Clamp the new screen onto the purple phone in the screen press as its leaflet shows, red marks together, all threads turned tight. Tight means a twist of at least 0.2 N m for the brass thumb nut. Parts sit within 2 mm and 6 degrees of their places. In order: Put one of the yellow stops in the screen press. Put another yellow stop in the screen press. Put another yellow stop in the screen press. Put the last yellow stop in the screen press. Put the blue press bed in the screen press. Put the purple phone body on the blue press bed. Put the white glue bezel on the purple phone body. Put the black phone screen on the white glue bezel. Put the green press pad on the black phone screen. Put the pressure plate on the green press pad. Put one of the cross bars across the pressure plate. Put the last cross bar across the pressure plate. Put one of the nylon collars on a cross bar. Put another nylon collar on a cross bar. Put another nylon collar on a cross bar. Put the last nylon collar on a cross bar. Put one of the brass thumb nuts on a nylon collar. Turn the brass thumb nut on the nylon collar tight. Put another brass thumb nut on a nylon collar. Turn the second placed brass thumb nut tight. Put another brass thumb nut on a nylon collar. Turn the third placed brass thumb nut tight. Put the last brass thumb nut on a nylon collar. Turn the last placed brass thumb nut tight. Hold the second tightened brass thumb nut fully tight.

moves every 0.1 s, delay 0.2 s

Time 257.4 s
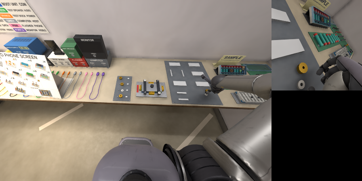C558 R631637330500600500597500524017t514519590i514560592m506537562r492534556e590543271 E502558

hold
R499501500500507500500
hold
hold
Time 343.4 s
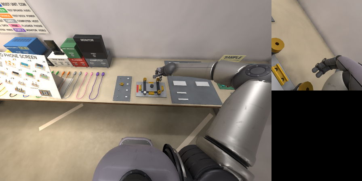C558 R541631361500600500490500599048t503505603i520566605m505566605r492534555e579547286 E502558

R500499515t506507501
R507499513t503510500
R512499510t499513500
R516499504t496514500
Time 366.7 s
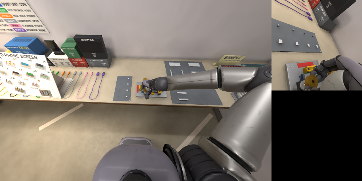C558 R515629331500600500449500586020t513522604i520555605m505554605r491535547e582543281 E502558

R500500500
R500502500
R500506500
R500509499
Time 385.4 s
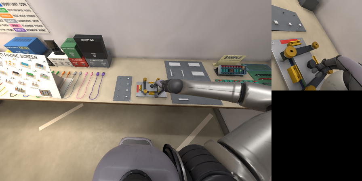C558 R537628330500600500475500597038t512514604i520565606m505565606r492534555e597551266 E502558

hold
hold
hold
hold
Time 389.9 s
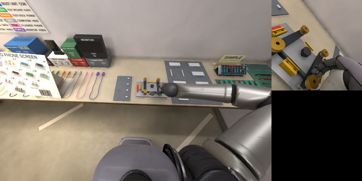C558 R540633329500600499506501600030t513519604i520562605m505562605r492534555e595553271 E502558

R499499500
Rt500499500
hold
Rt500504500i500495500m500495500
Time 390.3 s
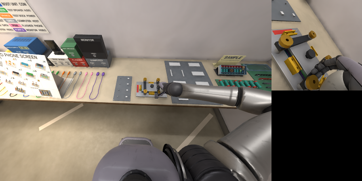C558 R540632330500600500489500599034t513516604i520563605m505563605r492534555e598554267 E502558

Rt500505500
R499500500499500500500i500494500m500494500
Rt500504500i500494500m500494500
Rt500504500i500494500m500494500
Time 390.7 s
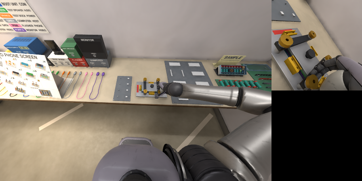C558 R540632329500600500489500599026t513520604i520558605m505559606r492534555e598555266 E502558

Rt500501500i500499499m500500499
R499499499500502500500t501508498i499495499m500495498r500500499
R499499499500514500500t502518495i498491497m499491496r500500497
R499499499500528500500t502524491i498487496m499487495
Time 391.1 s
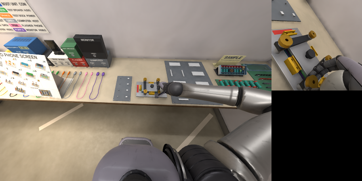C558 R540632330500600500489500599022t513521605i520555605m505556606r492534555e598554266 E502558

R499499499500540500500
R499499499501543499500t504524491i498486495m500486494r500500498
R500499499501533499500t507523492m500485494r500500498
Ri497488496r500500498
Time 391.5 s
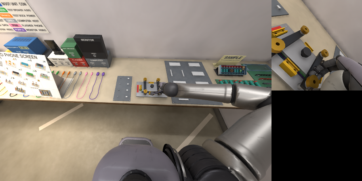C558 R540632329499600499518501598019t509524604i521554605m505556606r492534553e595554270 E502558

R502499498500509500500t508523491m498484493r500500498
R502499498
Rt509524491r500501498
hold
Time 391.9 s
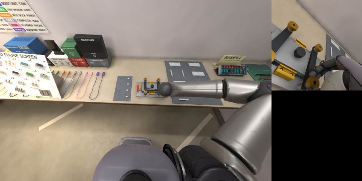C558 R540632329500600500539500592018t509524604i521552605m506557606r492534550e591553276 E502558

R501499499500507500500e497503504
R501499499500520500500t509524491m500485494r500501499
R500499499500525499500
R500499498500521499500
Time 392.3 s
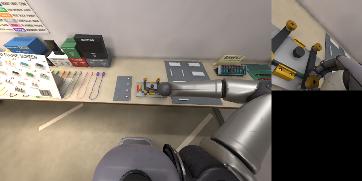C558 R540632330500600500543500590018t510524604i521553605m504556605r492535548e591553277 E502558

hold
hold
hold
Rt511524491r500501499
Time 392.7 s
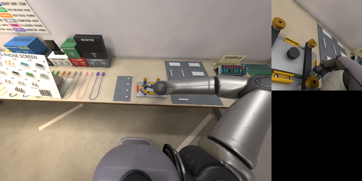C558 R540632329500600500560499580018t509524604i521553605m505556606r492536548e587553281 E502558

R500500498499498500500
R500500498499487500500
R500500498499475500500t509519494i497490497m500488496
R500499498500475500500t503506499i499497499m500496499
R500499498500481500500t498499500i500501500m500501500
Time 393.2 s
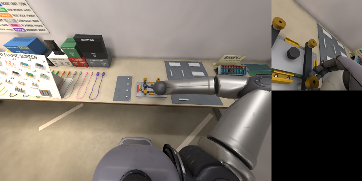C558 R540633329500600500558500581018t510524604i521553605m505556606r491537547e587553281 E502558

R500500499500489500500t498498500i500501500m500503500
R499500499500493500500t498497500i500502500m500504500
Rt499496500i500503500m500504500
Rt500492500i500510500m500507500r500499504
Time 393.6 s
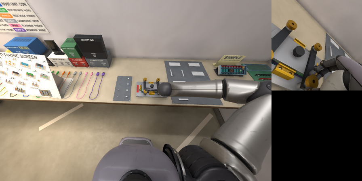C558 R540632329500600500538500592022t511522604i521556606m505557606r491537547e591553276 E502558

Rt502494500i499509499
Ri499505499m500503499r500499504
R499499500i499501500r500499504
Rr500499504
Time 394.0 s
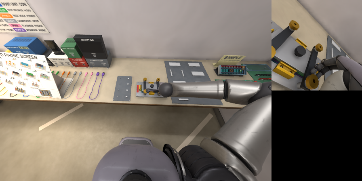C558 R540633329500600500535500594036t511515604i521564606m505564606r492536550e591553276 E502558

R499493500r500499504e504500496
R499482500r500499502
R503470500
R510461500
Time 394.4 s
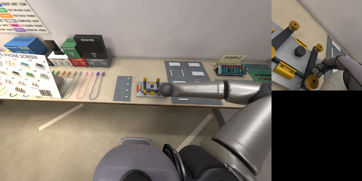C558 R540632329500600500535500594038t512514604i520565606m505565605r492534554e591553275 E502558

R521460501t501492500i500508500m500509500
R533463503t501483500i500517500m500517500
R539468504t500477499i500520500m500523500
R541473504
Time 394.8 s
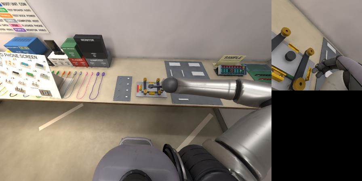C558 R543622330500600500535500594041t512512604i520567606m505567605r492534555e595550269 E502558

R532480503i500508499
R520488501i500504499
hold
hold
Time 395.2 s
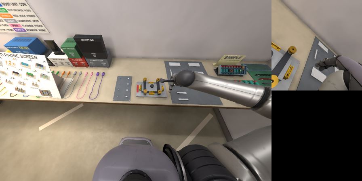C558 R555613331500600500535500594080t512490603i520587605m505589605r492534555e601552257 E502558

hold
hold
R499499500
hold
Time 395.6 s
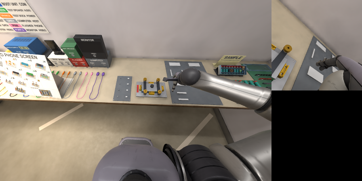C558 R558612331500600500535500594080t512490603i520589604m505589605r492534555e602553255 E502558

hold
hold
hold
hold
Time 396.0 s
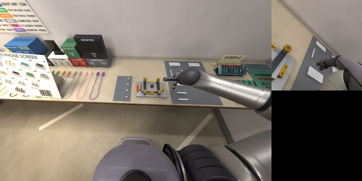C558 R558611331500600500535500594080t512490603i520589604m505589605r492534555e602553256 E502558

hold
hold
hold
hold
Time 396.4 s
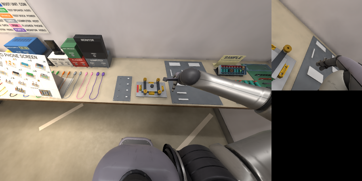C558 R558611331500600500535500594080t512490603i520589604m505589605r492534555e602553256 E502558

done
